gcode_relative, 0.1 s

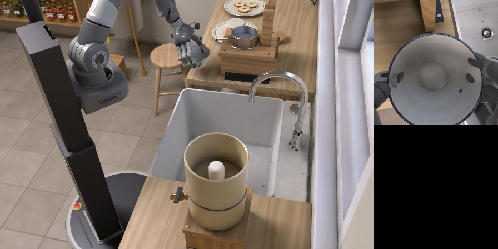R 575 86 432, 29 -44 -85, -84 -54 -1, 96, tips 0 -61 175, 30 56 178, 0 58 178, -30 50 178. Camera -226 -1270 1520, 33 64 -70, 86 -51 -6

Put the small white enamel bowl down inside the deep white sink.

G91 G1 X-13.0 Y-20.1 Z-0.6 A0.1 B-0.1 C0.8 S81.4
